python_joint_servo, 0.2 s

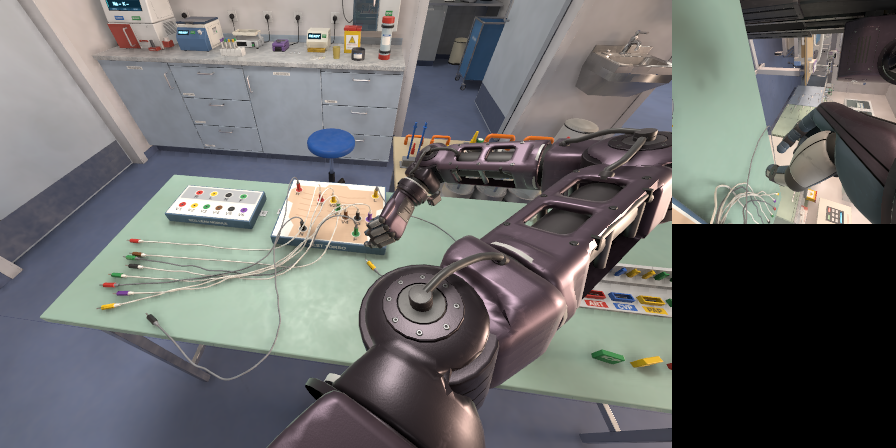R joints 71 121 -98 108 -29 74 11, 221 -392 995, 64 31 -71, -44 90 0, 8, tips 13 25 104, 13 54 105, 5 37 63, -8 34 56, -17 33 50. Torso joints 692. Base. Head -56 48. Camera 92 -71 1412, 37 -56 -74, -83 -55 0
arm.servo_j([1.246, 2.119, -1.705, 1.890, -0.503, 1.285, 0.190])
arm.gripper.move(0.008)
arm.move_thumb(0.013, 0.025, 0.104)
arm.move_index(0.013, 0.054, 0.105)
arm.move_middle(0.005, 0.037, 0.063)
arm.move_ring(-0.008, 0.034, 0.056)
arm.move_little(-0.017, 0.033, 0.050)
torso.move(0.692)
base.move(0.000, 0.000, 0.000)
head.move(-0.986, 0.830)

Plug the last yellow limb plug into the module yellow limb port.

arm.servo_j([1.245, 2.119, -1.703, 1.894, -0.505, 1.282, 0.194])
arm.move_index(0.012, 0.054, 0.105)
arm.move_ring(-0.008, 0.034, 0.055)
arm.move_little(-0.017, 0.032, 0.050)
base.move(0.000, -0.004, -0.032)
